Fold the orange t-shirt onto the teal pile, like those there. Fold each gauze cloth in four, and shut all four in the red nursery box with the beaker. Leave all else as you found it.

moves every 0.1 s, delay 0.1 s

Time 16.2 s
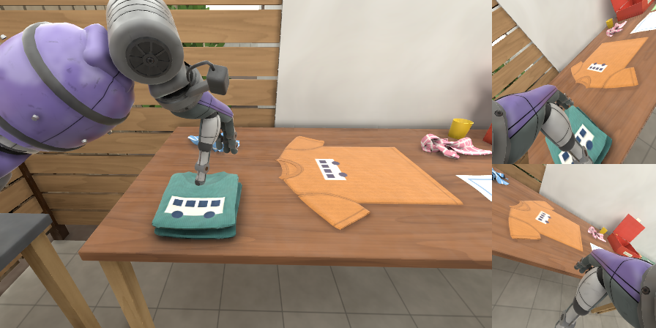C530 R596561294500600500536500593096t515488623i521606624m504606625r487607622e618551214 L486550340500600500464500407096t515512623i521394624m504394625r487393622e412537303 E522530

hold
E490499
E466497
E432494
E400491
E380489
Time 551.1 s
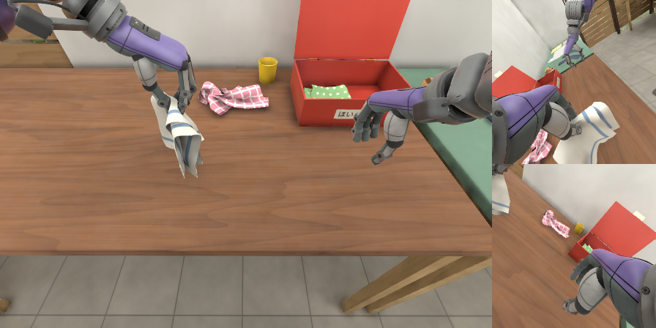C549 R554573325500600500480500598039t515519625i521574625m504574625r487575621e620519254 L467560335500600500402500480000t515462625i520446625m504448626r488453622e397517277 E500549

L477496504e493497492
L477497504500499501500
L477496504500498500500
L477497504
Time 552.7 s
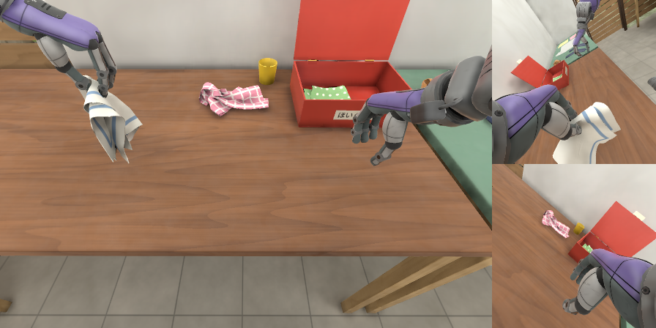C549 R554573325500600500480500598039t515519625i521574625m504574625r487575621e620519255 L433555341501600500404501474000t515462625i520446625m504448626r488453622e390518268 E500549

hold
hold
hold
B502498499
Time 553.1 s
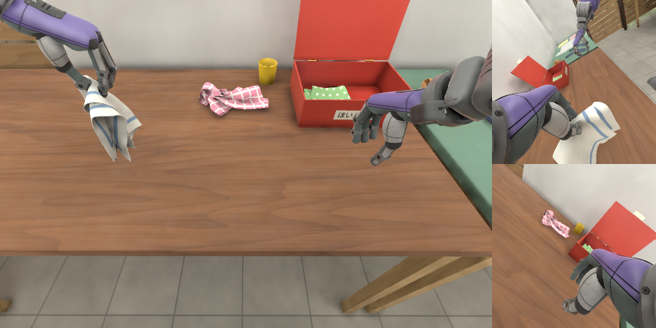C549 R554573325500600500480500598039t515519625i521574625m504574625r487575621e620519255 L433555341500600500404500474000t515462625i520446625m504448626r488453622e390518268 E500549

B505495496
B510489492
B515483487
B521477483
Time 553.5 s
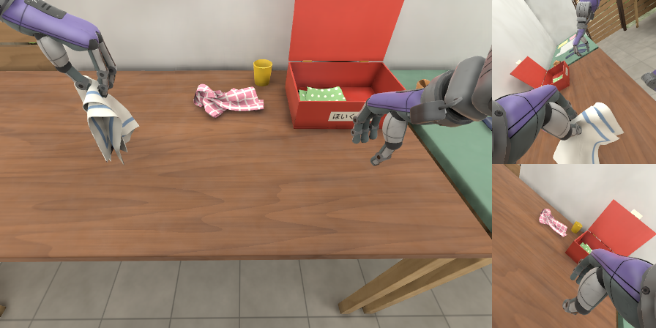C549 R554573325500600501480499598039t515519625i521574625m504574625r487575621e619519255 L433555341501600500404501474000t515462625i520446625m504448626r488453622e389518267 E500549

B525473480
B529469477
B531466474
B534463472
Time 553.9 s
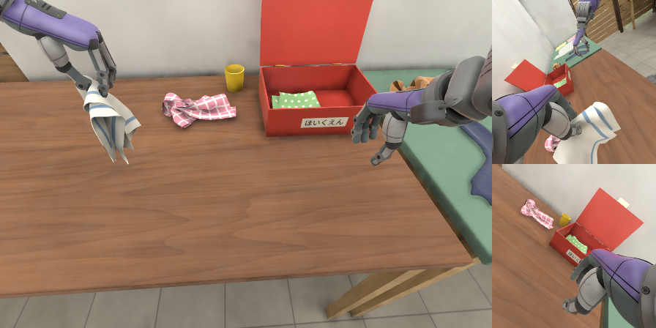C549 R554573325500600500480500598039t515519625i521574625m504574625r487575621e618519254 L433555341500600500404500474000t515462625i520446625m504448626r488453622e388518266 E500549

B535461471
B535460471
B534461472
B533463473
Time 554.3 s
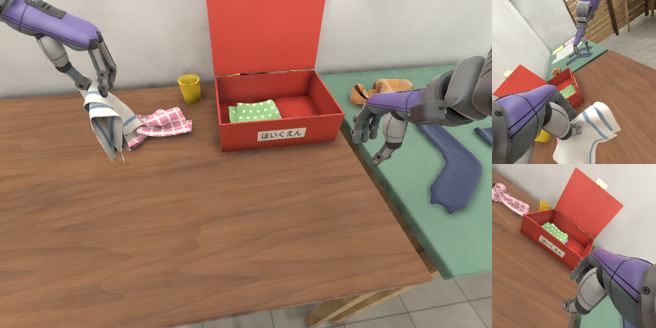C549 R554573325500600500480500598039t515519625i521574625m504574625r487575621e617519254 L433555341500600500404500474000t515462625i520446625m504448626r488453622e387518265 E500549

B531466475
B528470477
B524474480
B520478483
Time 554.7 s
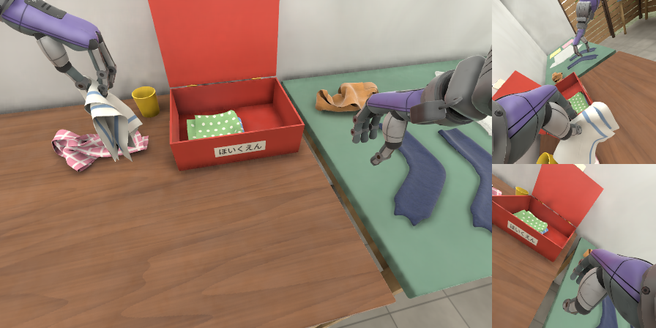C549 R554574325500600500480500598039t515519625i521574625m504574625r487575621e618519254 L433555341500600500404500474000t515462625i520446625m504448626r488453622e388518266 E500549

B515483487
B510489492
hold
hold
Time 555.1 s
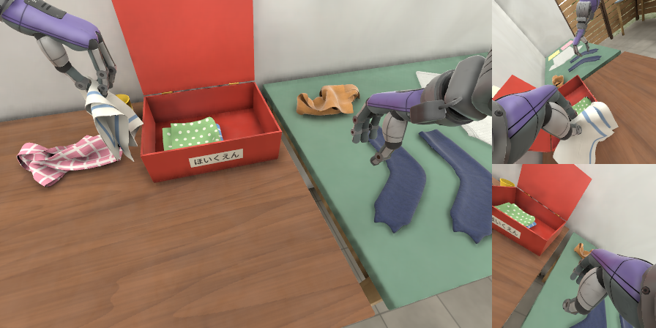C549 R554574325500600500480500598039t515519625i521574625m504574625r487575621e619519254 L433555341500600500404500474000t516462625i520446625m504448626r488453622e389518268 E500549

hold
hold
hold
hold
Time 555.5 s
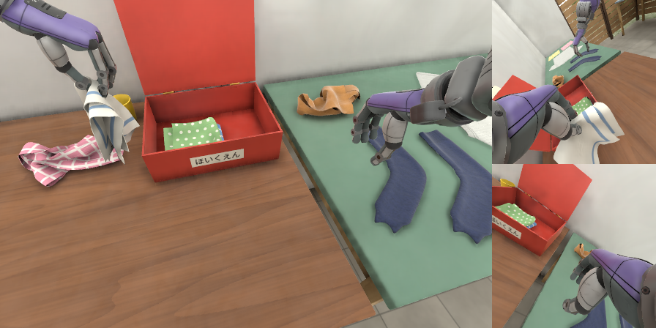C549 R554573325500600500480500598039t515519625i521574625m504574625r487575621e620519255 L433555341500600500404500474000t516462625i520446625m504448626r488453622e390518268 E500549

hold
hold
hold
E508497
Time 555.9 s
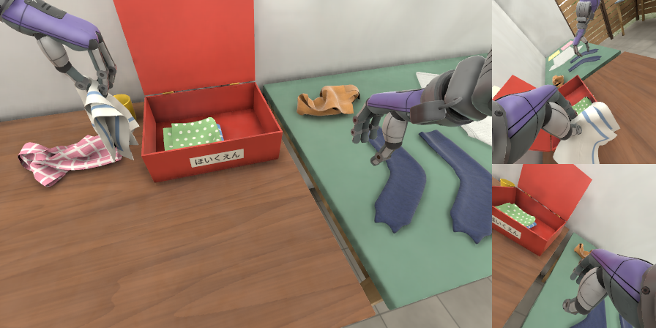C549 R554573325500600500480500598039t515519625i521574625m504574625r487575621e620519255 L433555341500600500404500474000t516462625i520446625m504448626r488453622e390518268 E500549

E523492
E537487
E535488
hold
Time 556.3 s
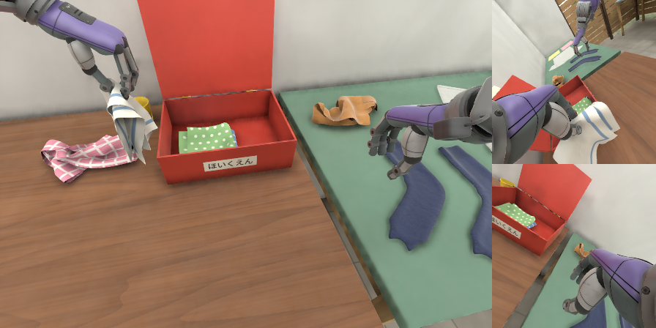C547 R563574319500600500489500599039t515519625i521574625m504574625r487575621e621520243 L444556346500600500402500483000t516462625i520446625m504448626r488453622e394519278 E505547

hold
hold
hold
hold
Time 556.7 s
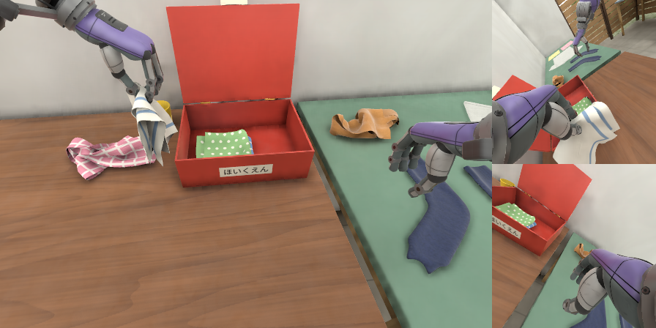C546 R568574315500600500495500600039t515519625i521574625m504574625r487575621e622520236 L451556349500600500401500488000t516462625i520446625m504448626r488453622e397519284 E508546

hold
hold
hold
hold
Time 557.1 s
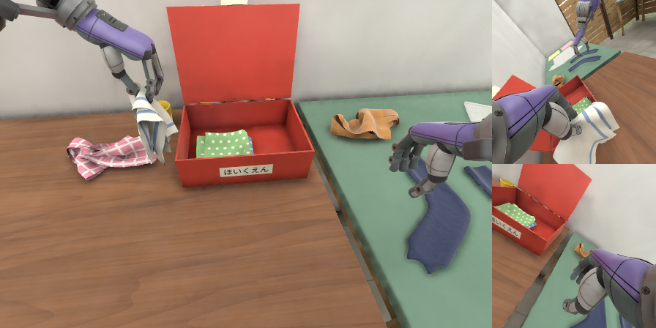C546 R568574315500600500495500600039t515519625i521574625m504574625r487575621e622520236 L451556349500600500401500488000t516462625i520446625m504448626r488453622e397519284 E509546

hold
hold
hold
hold
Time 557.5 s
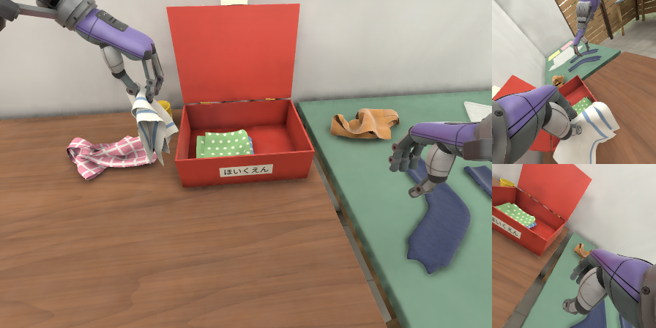C546 R568574315500600500495500600039t515519625i521574625m504574625r487575621e622520236 L451556349500600500401500488000t516462625i520446625m504448626r488453622e397519284 E509546

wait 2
L499503502
L498506505
L497510508
L496512510
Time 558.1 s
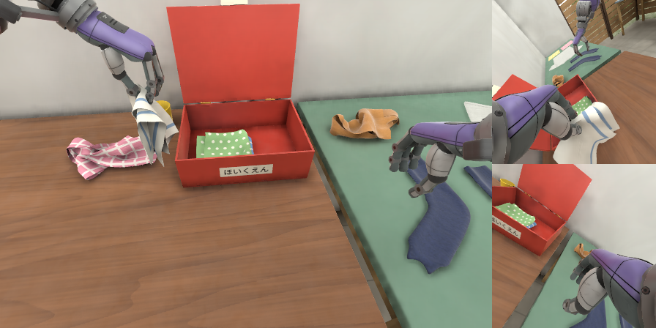C546 R568574315500600500495500600039t515519625i521574625m504574625r487575621e622520236 L450557350500600500401500488000t516462625i520446625m504448626r488453622e397520284 E509546

L497513510
L498513509
L500513508
L501513508
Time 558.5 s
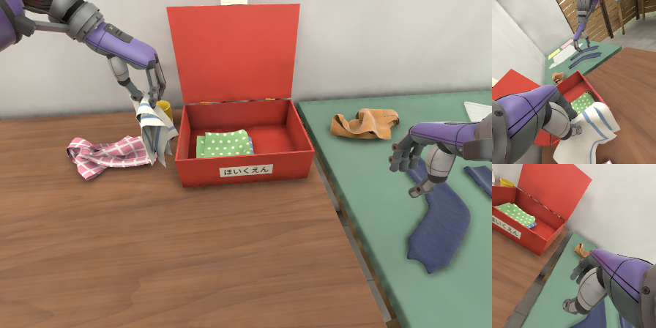C546 R568574315500600500495500600039t515519625i521574625m504574625r487575621e622520236 L449562354500600500401500488000t516462625i520446625m504448626r488453622e399522286 E509546

L502513506500500501500
L504513505500500502500
L506513504500500503500
L508512503500500504500
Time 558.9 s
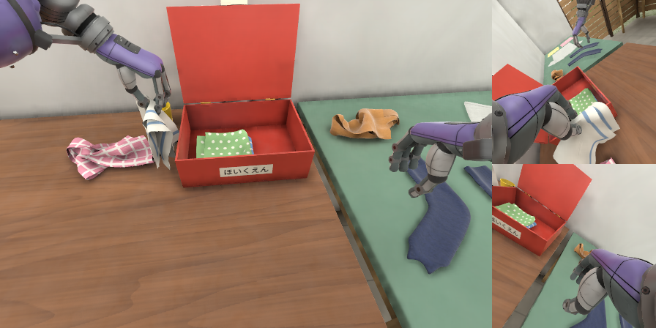C546 R568574315500600500495500600039t515519625i521574625m504574625r487575621e622520236 L450568356499600500401499488000t516462625i520446625m504448626r488453622e402524289 E509546

L509510502500500504500
L510509502500500504500
L511507502500500504500
L512507502500500504500e509495506
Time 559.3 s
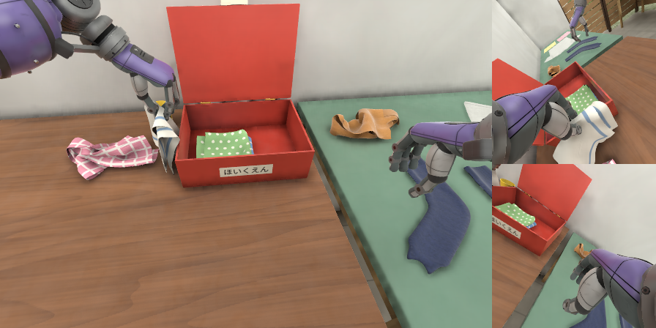C546 R568574315500600500495500600039t515519625i521574625m504574625r487575621e622520236 L453572358494600499401494488000t516462625i520446625m504448626r488453622e404524291 E509546

L512506501499500504500
L513505501499500504500
L513505501500500504500
L514503502500500504500
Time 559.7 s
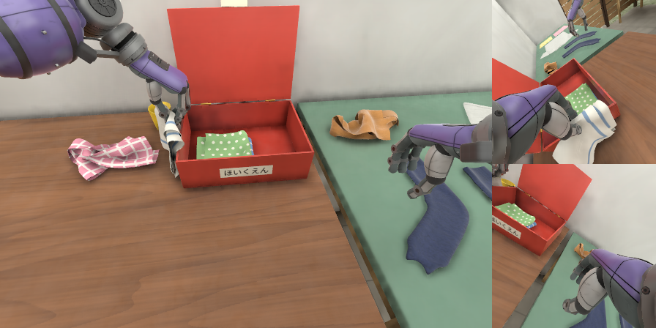C546 R568575315500600500495500600039t515519625i521574625m504574625r487575621e622521236 L458576358488599498401488489000t516462625i520446625m504448626r488453622e408524294 E509546

L513502501500500503500
L513502501500500503500
L513502502500500503500
L514501502500500503500
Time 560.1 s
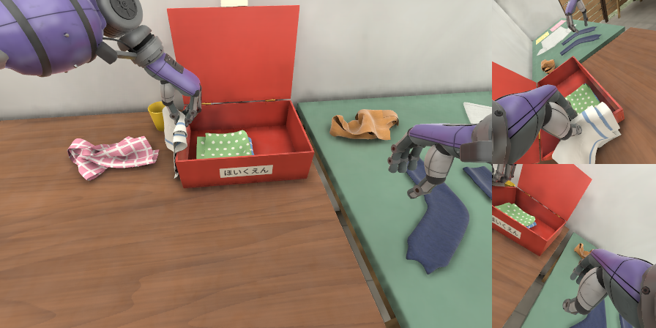C546 R568575315500600500495500600039t515519625i521574625m504574625r487575621e622521236 L463577359483599498402483488000t516462625i520446625m504448626r488453622e412523296 E509546

L513501502500500503500
L514501502500500503500
L514501501499500503500
L514501501499500503500
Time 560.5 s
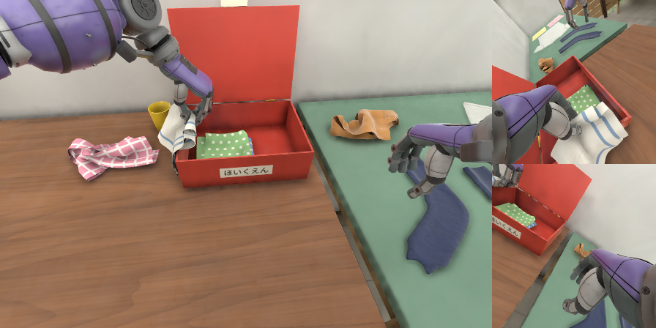C546 R568575315500600500495500600039t515519625i521574625m504574625r487575621e622521236 L469577360478598498403478489000t516462625i520446625m504448626r488453622e417523299 E509546

L514502502500500503500
L513502502500500503500
L513502501500500503500e513497505
L513502501500500503500e514495505
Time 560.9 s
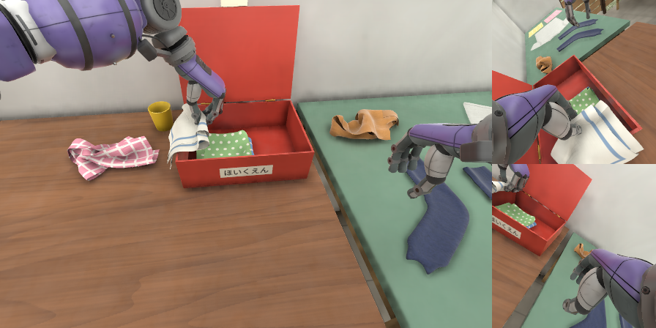C546 R568575315500600500495500600039t515519625i521574625m504574625r487575621e622521236 L474578361474597497404474489000t516462625i520446625m504448626r488453622e423523301 E509546

L513503501500500503500
L514502502500500503500
L513505502499500504500
L513505502500500504500
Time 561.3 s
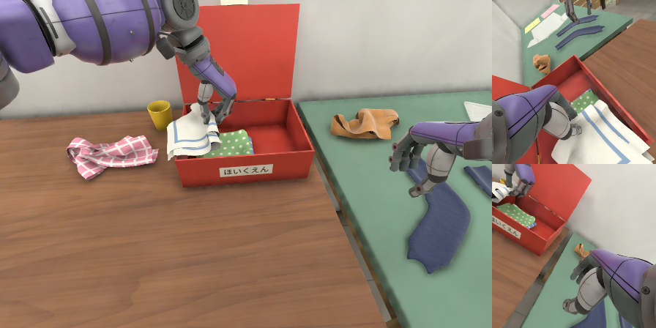C546 R568574315500600501495499600039t515519625i521574625m504574625r487575621e622520236 L480578361470595497405470489000t516462625i520446625m504448626r488453622e429521303 E509546

L513505501500500504500
L513505501500500504500
L512506501499500504500
L511506501500501503500
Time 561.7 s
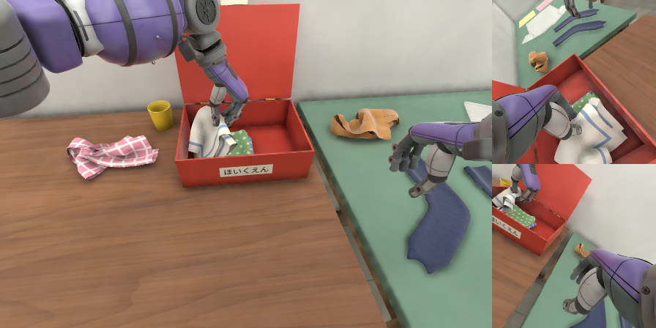C546 R568574315500600500495500600039t515519625i521574625m504574625r487575621e622520236 L484580362465594496407465489000t516462625i520446625m504448626r488453622e436521305 E509546

L510507502500500503500
L510508501500500503500
L510509501500500503500
L509509501500500502500
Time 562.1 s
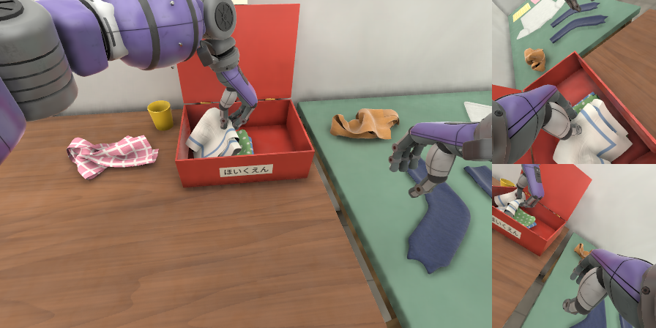C546 R568574315500600500495500600039t515519625i521574625m504574625r487575621e622520236 L489583362460592496409460489000t516462625i520446625m504448626r488453622e443523306 E509546

L508509501500500502500
L507509501500500502500
L507509501500500502500
L506508501500500502500
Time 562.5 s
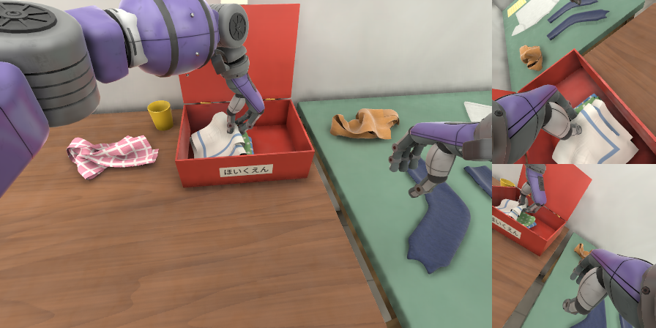C546 R568574315500600500495500600039t515519625i521574625m504574625r487575621e622520236 L492587363457590495410457490000t516462625i520446625m504448626r488453622e448525307 E509546

L506508501500500502500
L505508500500500502500
L505509500
L505508501500500501500
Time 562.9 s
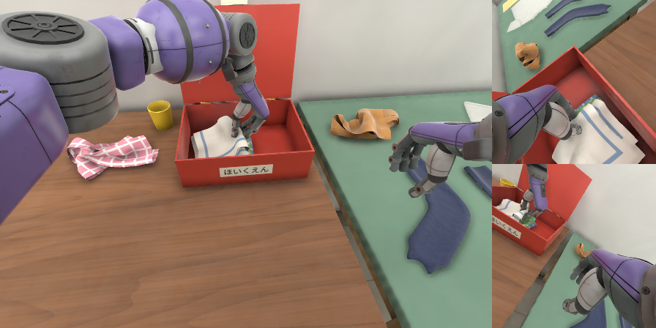C546 R568574315500600500495500600039t515519625i521574625m504574625r487575621e622520236 L495590363455589495412454490000t516462625i520446625m504448626r488453622e453527307 E509546

L504506501
L502504500500500501500
hold
L500501500
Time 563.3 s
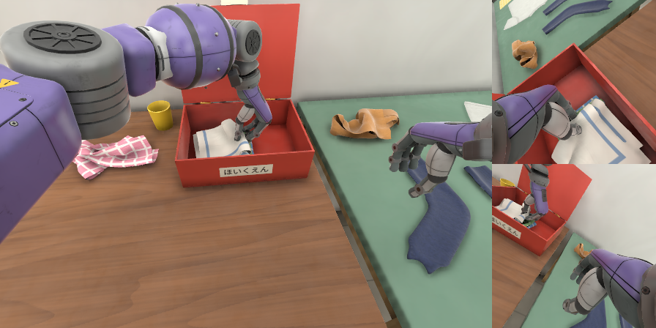C546 R568574315500600500495500600039t515519625i521574625m504574625r487575621e622520236 L496593363454588495412453490000t516462625i520446625m504448626r488453622e456529307 E509546

hold
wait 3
L499499500
hold
hold
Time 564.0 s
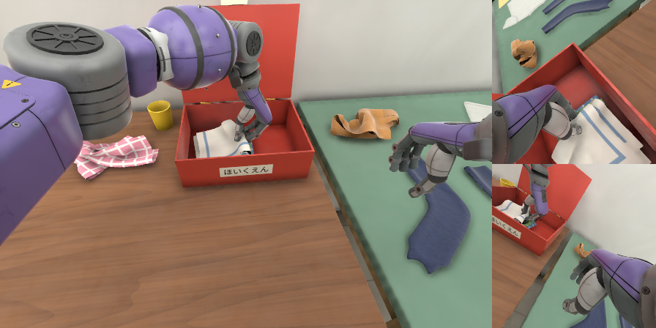C546 R568574315500600500495500600039t515519625i521574625m504574625r487575621e622520236 L496593363453588495412453490000t516462625i520446625m504448626r488453622e456529307 E509546

hold
Lt500487496i500505498m500503498r500498500
Lt500500499i501495500m500492500r499488501
L500499500t499514499i501484500m500480500r499479501
L501498500500500499500t499520500i500481500m500484500r500477500
L501498500500500498500t499519500m500485499
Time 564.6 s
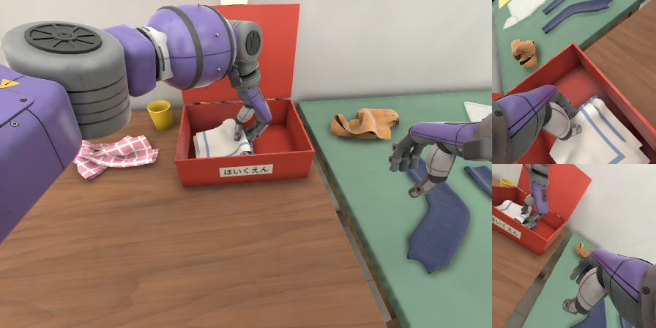C546 R568574315500600500495500600039t515519625i521574625m504574625r487575621e622520236 L496593363453588495412453490007t516463624i521441625m504441626r487442623e456529307 E509546

L501499500500500498500t500510500r501491499
L501499500500500498500i500498500m500495500
L502499500500500497500
L502499500500500496500e495497500
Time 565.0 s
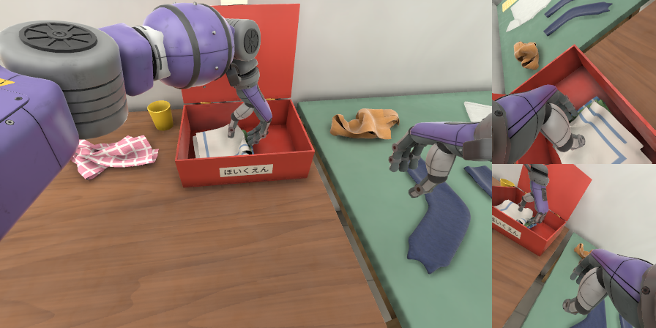C546 R568574315500600500495500600039t515519625i521574625m504574625r487575621e622520236 L496592363456590495411455490039t515481624i521426625m504426625r488426622e454528307 E509546

L502499500500500496500
L501499501501500495500
L502499501501500494500
L503500500501500494500
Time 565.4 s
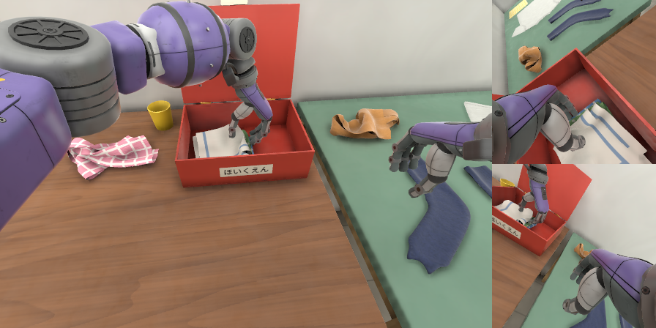C546 R568574315500600500495500600039t515519625i521574625m504574625r487575621e622520236 L497592363460592495409460489040t515481624i521426625m504425625r488425622e452528307 E509546

L504500500500500494500
L505500500500500493500
L505501501501500492500
L506501501501500491500
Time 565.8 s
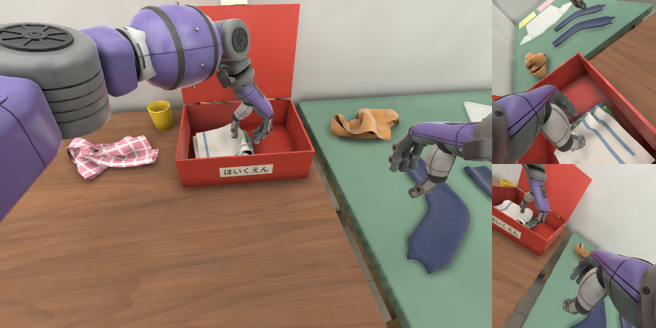C546 R568575315500600500495500600039t515519625i521574625m504574625r487575621e622520236 L499592363470595496405469489040t515481624i521426625m504425626r488425622e448529307 E509546

L507500501501500491500
L508500501501500492500
L508501501501500492500
L509501501501500493500
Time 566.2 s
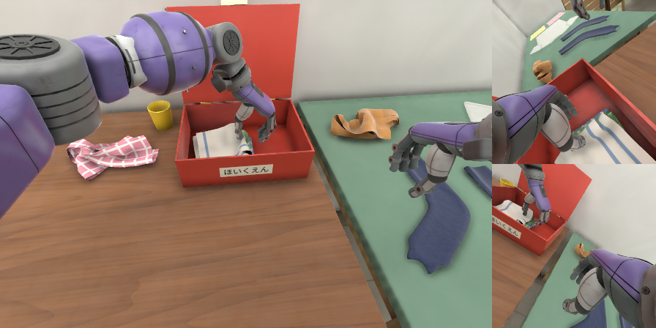C546 R568574315500600500495500600039t515519625i521574625m504574625r487575621e622520236 L503592364482598498402481489040t515481624i521426625m504425626r488425622e445531307 E509546

L509500502501500494500
L510500501500500494500
L510500501500500494500
L509500501500500495500
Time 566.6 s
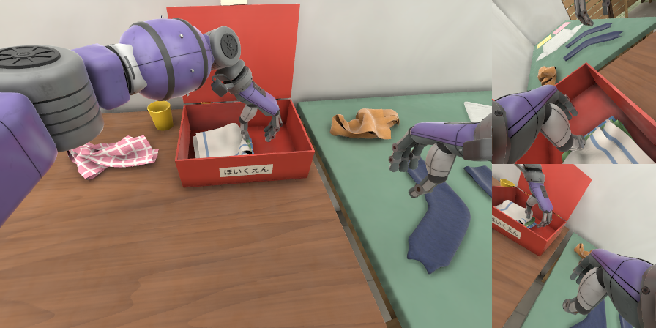C546 R568574315500600500495500600039t515519625i521574625m504574625r487575621e622520236 L506592365490599499401490488040t515481624i521426625m504425626r488425622e444534306 E509546

L507499501501500496500
L505497500501500497500
L503494500500500497500
L502490500
